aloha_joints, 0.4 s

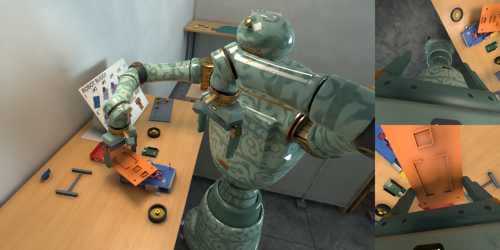R joints 88 42 -84 102 -135 109 97, 497 -199 110, 1 -1 -100, 95 31 1, 105. L joints 142 33 -98 121 162 -104 117, 333 102 350, 0 0 -100, 0 -100 0, 110. Torso joints 292. Base. Camera 683 445 728, -49 -66 -57, -84 54 9
[2.486, 0.576, -1.708, 2.114, 2.830, -1.820, 2.042, 1.00, 1.530, 0.740, -1.471, 1.785, -2.351, 1.903, 1.685, 0.95, 0.292, 0.000, 0.000, 0.000]

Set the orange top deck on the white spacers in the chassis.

[2.487, 0.575, -1.708, 2.114, 2.830, -1.820, 2.043, 1.00, 1.512, 0.729, -1.538, 2.016, -2.363, 1.859, 1.519, 0.86, 0.292, 0.000, 0.000, 0.000]
